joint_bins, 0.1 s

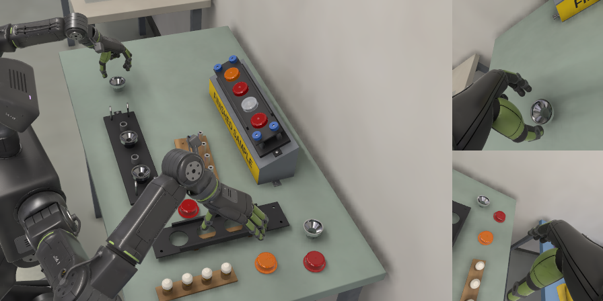R joints 14 114 20 104 -84 90 -133, 371 -455 253, 0 0 -100, 87 -50 0, 96, tips 15 -12 123, 21 106 124, 4 106 125, -13 107 122, -28 104 102. L joints 115 83 -98 114 77 -74 38, 452 395 81, 1 0 -100, -99 -10 -1, 63, tips 15 -8 125, 24 -86 125, 7 -86 125, -10 -41 66, -21 -39 59. Torso joints 301. Base. Camera -95 -1113 1261, 40 60 -70, 86 -51 5

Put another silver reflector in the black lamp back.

128 128 128 128 128 128 128 255 128 128 128 128 128 128 128 128 128 128 128 128 128 128 128 125 129 127 129 126 131 129 170 128 128 128 128 128 128 128 128 128 128 128 128 128 128 128 128 128 128 128
